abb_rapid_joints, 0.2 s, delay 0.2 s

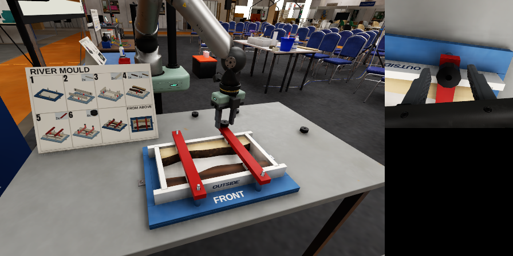R joints -1 49 33 93 -35 48 -144, 555 227 96, 0 0 -100, -22 98 0, 52. Torso joints 584. Base. Camera 1080 -55 437, -81 24 -53, 27 96 3
MoveAbsJ [-1.0,49.3,33.2,93.4,-34.5,47.8,-143.9], vmax, fine, tool0;
g_MoveTo 52.1;
Set_torso [583.6];
Set_base [0.0,0.0,0.0];

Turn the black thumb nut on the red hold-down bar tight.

MoveAbsJ [-4.4,48.0,27.9,93.0,-28.5,46.5,-123.3], vmax, fine, tool0;
g_MoveTo 12.1;
Set_base [0.0,0.1,0.0];
